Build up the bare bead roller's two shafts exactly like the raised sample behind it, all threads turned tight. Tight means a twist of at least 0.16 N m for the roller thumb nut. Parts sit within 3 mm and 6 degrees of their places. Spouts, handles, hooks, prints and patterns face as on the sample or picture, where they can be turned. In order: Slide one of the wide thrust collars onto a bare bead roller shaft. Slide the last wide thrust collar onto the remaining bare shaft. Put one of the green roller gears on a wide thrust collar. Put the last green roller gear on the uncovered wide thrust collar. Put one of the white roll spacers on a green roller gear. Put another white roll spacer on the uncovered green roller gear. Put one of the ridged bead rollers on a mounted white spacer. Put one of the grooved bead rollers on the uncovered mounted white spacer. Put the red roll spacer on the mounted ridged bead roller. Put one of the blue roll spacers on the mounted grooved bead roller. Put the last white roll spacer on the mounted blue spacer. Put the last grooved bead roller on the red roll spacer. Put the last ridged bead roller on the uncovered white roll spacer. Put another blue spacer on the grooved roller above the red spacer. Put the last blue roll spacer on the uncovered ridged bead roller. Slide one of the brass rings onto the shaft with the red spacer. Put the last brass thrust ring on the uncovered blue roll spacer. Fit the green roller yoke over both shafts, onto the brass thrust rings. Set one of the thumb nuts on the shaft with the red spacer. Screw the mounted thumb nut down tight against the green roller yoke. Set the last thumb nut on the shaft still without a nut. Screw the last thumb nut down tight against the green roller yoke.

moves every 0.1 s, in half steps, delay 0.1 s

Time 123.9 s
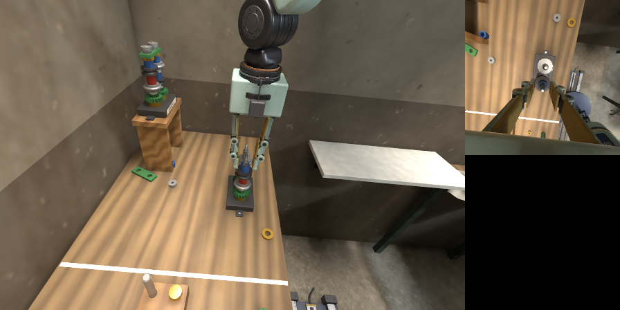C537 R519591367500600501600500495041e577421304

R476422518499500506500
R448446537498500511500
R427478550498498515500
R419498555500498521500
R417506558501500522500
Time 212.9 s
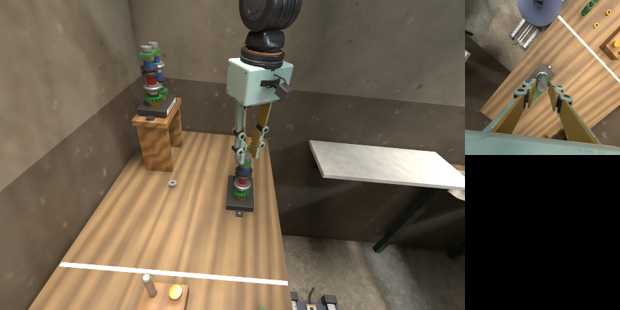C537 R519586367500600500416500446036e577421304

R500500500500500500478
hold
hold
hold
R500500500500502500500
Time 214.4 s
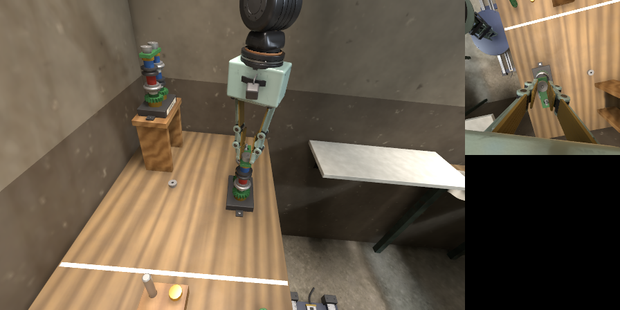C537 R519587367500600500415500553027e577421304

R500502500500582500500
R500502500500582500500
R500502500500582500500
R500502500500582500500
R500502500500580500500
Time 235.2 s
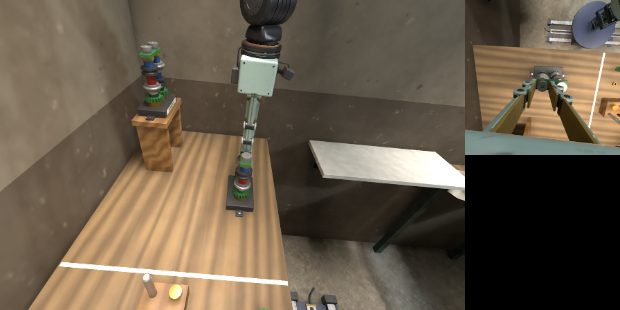C537 R520586381500600500502500400037e577424311

R500500500500418500500
R500500500500418500500
R500500500500416500500
R500500500500416500500
R500500500500418500500
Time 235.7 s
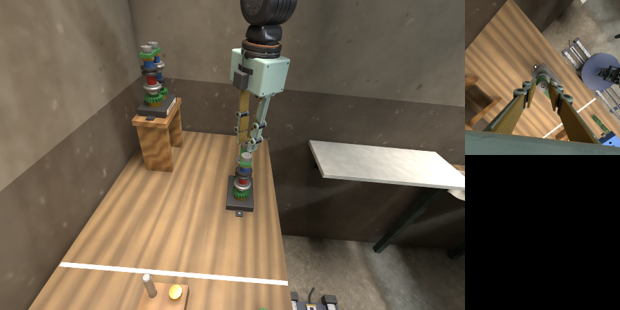C537 R520586381500600501572500430037e577424311

R500500500500418500500
R500500500500418500500
R500500500500418500500
R500500500500416500500
R500500500500416500500
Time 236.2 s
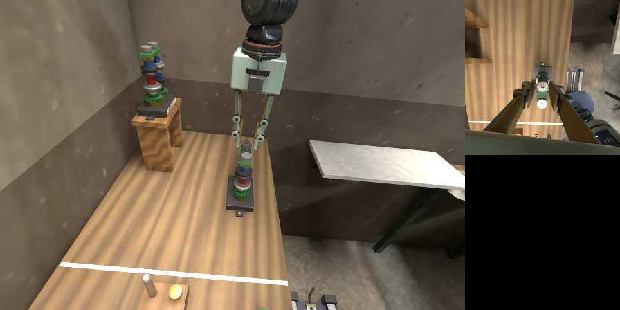C537 R520586381499600500600501500037e577424311

R500500500500418500500
R500500500500418500500
R500500500500416500500
R500500500501416498500
R502500501501418498500
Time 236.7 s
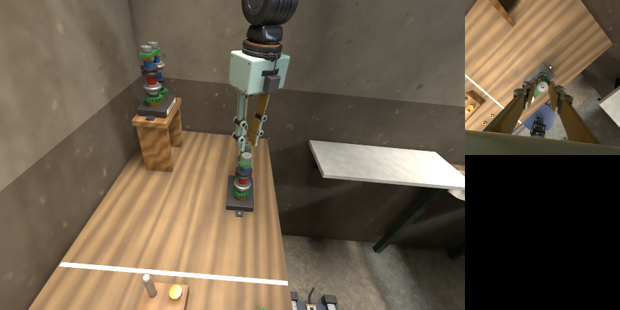C537 R520585381500600500571500570037e577424311

R500500500500418500500
R500500500500418500500
R500500500500418500500
R500500500500418500500
R500500500500416500500
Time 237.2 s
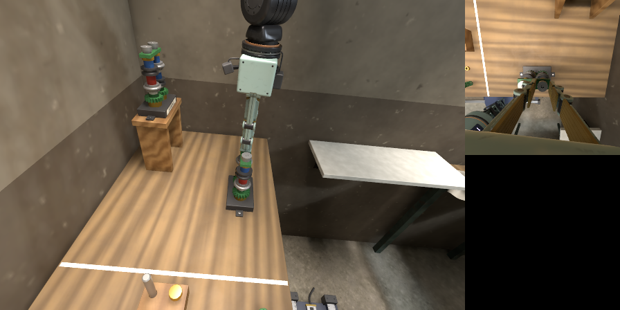C537 R520586381500600500502500600037e577425311

R500500500500416500500
R500500500500418500500
R500500500500418500500
R500500500500418500500
R500500500500416500500
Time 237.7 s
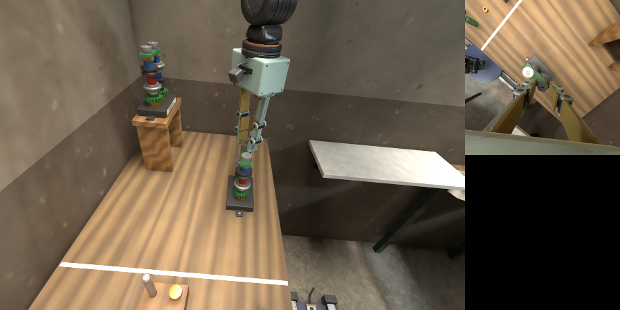C537 R520586381500600500432500573037e577425312

R500500500500416500500
R500500500500418500500
R500500500500418500500
R500500500500418500500
R500500500500416500500
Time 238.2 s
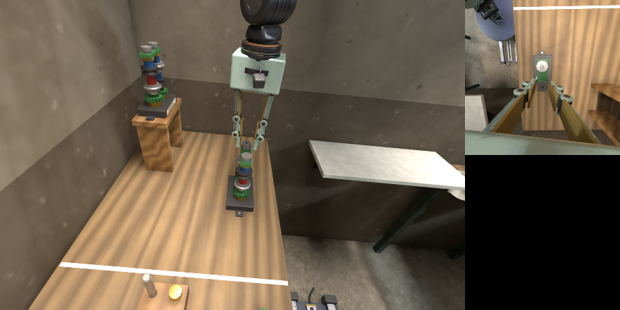C537 R520586381500600500400500504037e577425312

R500500500500420500500
R500500500500432500500
R500500500500448500500
R500500500500470500500
hold
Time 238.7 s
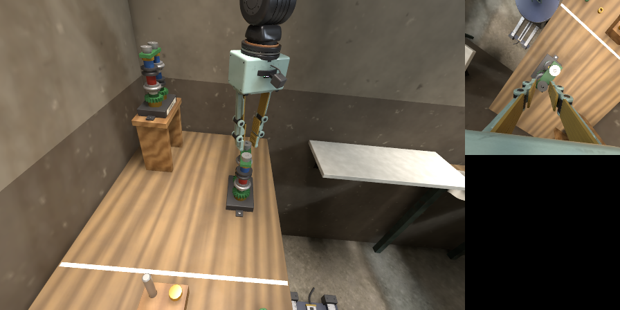C537 R520586381500600500413500451037e577425311

hold
R500500500500502500477
hold
hold
hold
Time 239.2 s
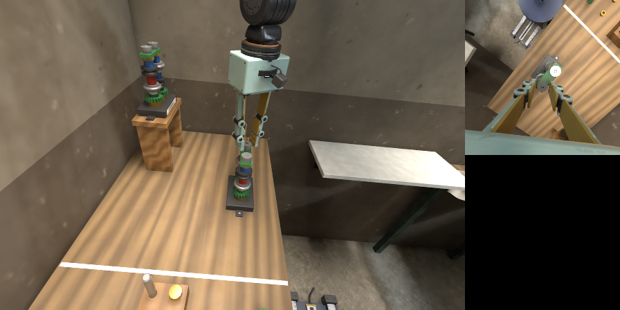C537 R520586381500600500413500451029e577425311

hold
hold
R500500500500506500500
R500500500500524500500
R500500500500544500500
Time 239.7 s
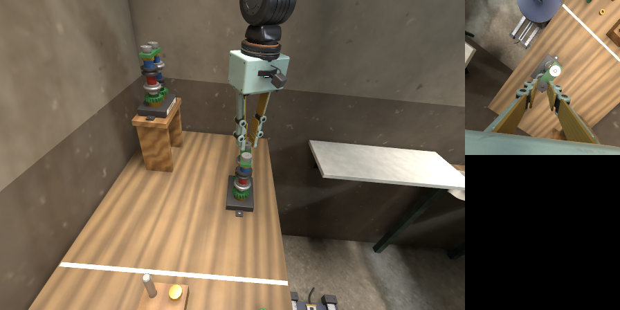C537 R520586381500600500409500458029e577425311

R500500500500564500500
R500500500500578500500
R500500500500584500500
R500500500500584500500
R500500500500582500500
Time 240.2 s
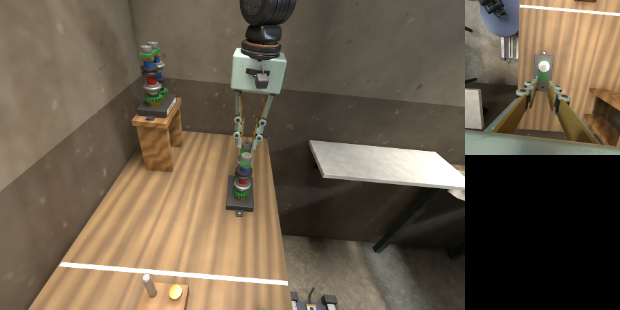C537 R520586381500600500403500526029e577425312

R500500500500582500500
R500500500500582500500
R500500500500584500500
R500500500500584500500
R500500500500582500500
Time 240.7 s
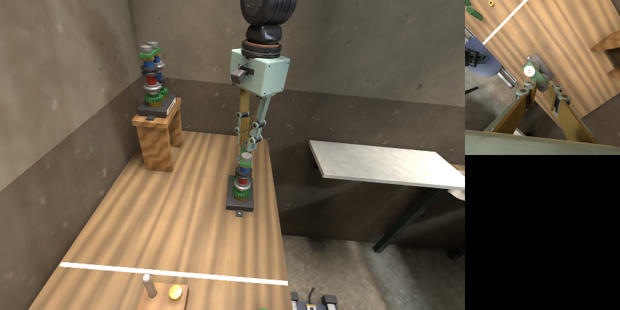C537 R520586381500600500449500586029e577425312

R500500500500582500500
R500500500500584500500
R500500500500584500500
R500500500500582500500
R500500500500582500500
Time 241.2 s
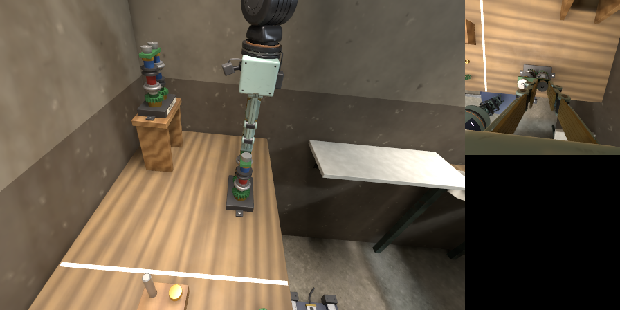C537 R520586381500600500523500597029e577425312

R500500500500584500500
R500500500500584500500
R500500500500582500500
R500500500500582500500
R500500500500584500500
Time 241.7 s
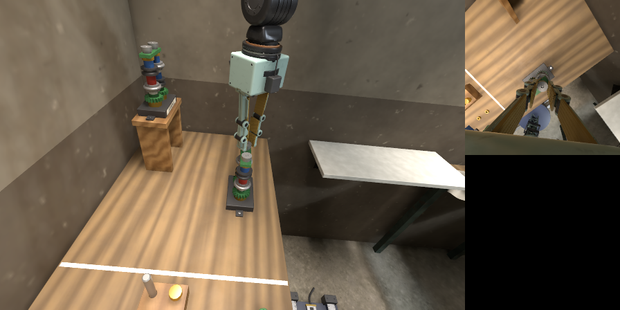C537 R520586381500600500585500553029e577424311

R500500500500584500500
R500500500500582500500
R500500500500582500500
R500500500500584500500
R500500500500584500500
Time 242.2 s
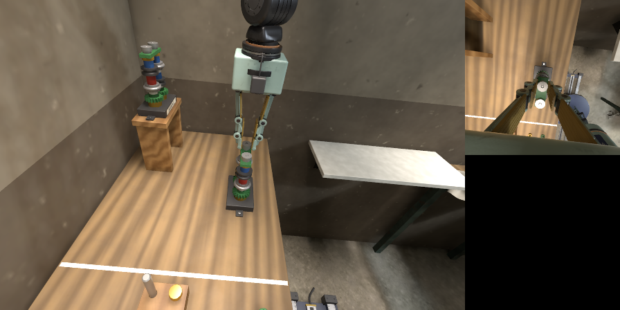C537 R520586381500600500598500478029e577424311

R500500500500582500500
R500500500500582500500
R500500500500582500500
R500500500500584500500
R500500500500584500500
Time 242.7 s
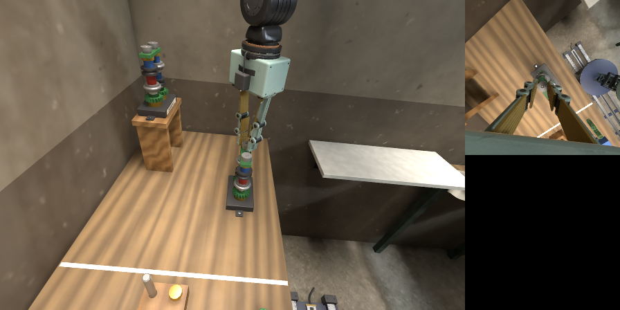C537 R520586381500600501555500416029e577425311

R500500500500584500500
R500502500500582500500
R500502500500582500500
R500502500500584500500
R500502500500584500500
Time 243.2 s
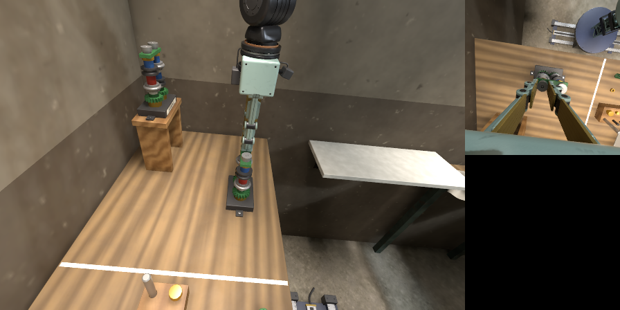C537 R520586381501600500480500402029e577425311

R500502500500576500500
R500502500500564500500
R500500500500546500500
R500500500500522500500
R500500500500506500500
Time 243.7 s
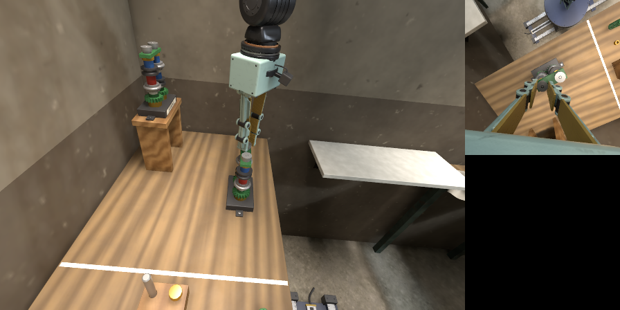C537 R520586381501600500436500423029e577425312

hold
hold
R500500500500500500510
R500500500500500500508
hold
hold
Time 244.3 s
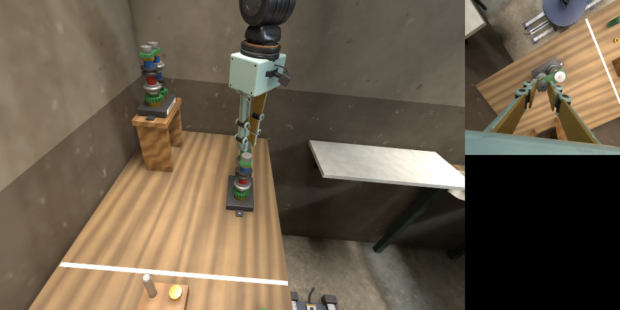C537 R520586381501600500435500424037e577425312

R500500500500490500500
R500500500500470500500
R500500500500448500500
R500500500500430500500
R500500500500420500500
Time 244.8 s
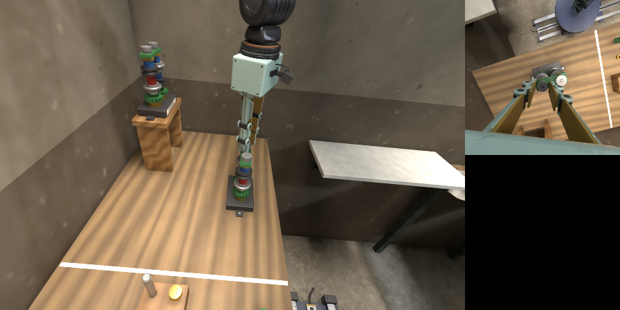C537 R520586381501600500466500406037e577425311

R500500500500418500500
R500500500500416500500
R500500500500416500500
R500500500500418500500
R500500500500418500500
